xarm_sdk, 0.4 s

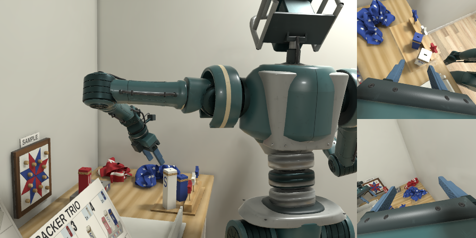R 573 -163 366, 61 79 -7, 78 -62 -10, 110. L 379 328 200, 26 -50 -82, -89 -46 0, 60. Base. Camera -960 571 582, 96 -23 -17, -23 -97 3
right.set_servo_cartesian([573.3, -162.8, 366.0, -125.4, -83.1, -2.7])
right.set_gripper_position(850)
left.set_servo_cartesian([379.3, 328.5, 200.2, -179.7, -34.4, -62.6])
left.set_gripper_position(462)
base.move(0.0, 0.0, 0.0)

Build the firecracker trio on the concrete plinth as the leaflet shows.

left.set_servo_cartesian([371.7, 305.4, 194.1, -180.3, -34.4, -71.9])
left.set_gripper_position(489)
base.move(0.0, 0.1, 0.0)
